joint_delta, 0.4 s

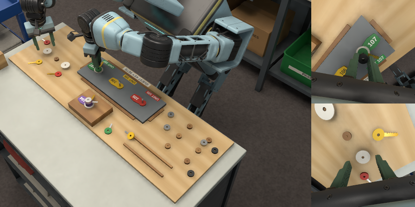R joints 132 68 -88 104 -83 99 -31, 485 -391 58, 0 1 -100, 93 -38 -1, 57. L joints 144 -8 -96 84 -67 83 30, 408 -131 72, 0 0 -100, -86 -51 0, 21. Torso joints 334. Base. Camera 1026 804 1097, -46 -45 -76, -70 72 0

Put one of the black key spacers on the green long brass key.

R489501497503493488501490 L493503493511489487506490
